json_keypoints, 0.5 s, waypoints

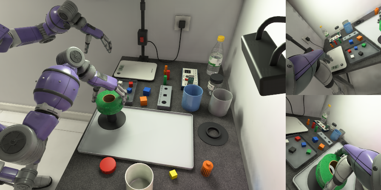R 594 -36 115, 0 0 -100, 100 0 0, 96, tips 15 -15 122, 21 107 124, 4 103 126, -13 99 122. L 527 299 151, 0 0 -100, -100 0 0, 96, tips 15 12 123, 21 -106 124, 4 -106 125, -13 -107 122. Base. Camera 672 -643 649, 7 76 -65, 100 -9 0
{"right": {"points": [594.3, -35.8, 235.2, 536.3, -35.8, 115.1, 652.3, -35.8, 115.2], "thumb": [14.7, -15.1, 121.8], "index": [21.2, 106.8, 123.8], "middle": [4.1, 102.9, 125.6], "ring": [-12.6, 99.0, 122.1]}, "left": {"points": [527.0, 298.5, 270.8, 469.0, 298.5, 150.8, 585.0, 298.5, 150.8], "thumb": [15.0, 12.0, 123.1], "index": [21.1, -105.7, 124.2], "middle": [4.0, -106.2, 125.3], "ring": [-12.5, -106.9, 121.5]}, "base": [0.0, 0.0, 0.000]}

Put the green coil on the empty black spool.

{"right": {"points": [594.3, -34.1, 214.4, 537.7, -35.8, 95.1, 647.8, -35.9, 93.7], "thumb": [15.9, 22.9, 126.5], "index": [19.9, 86.4, 129.1], "middle": [4.0, 92.1, 126.6], "ring": [-12.5, 95.4, 122.6]}, "left": {"points": [526.9, 298.5, 270.8, 468.8, 298.5, 150.8, 584.8, 298.5, 150.8]}, "base": [-0.6, -0.1, 0.000]}
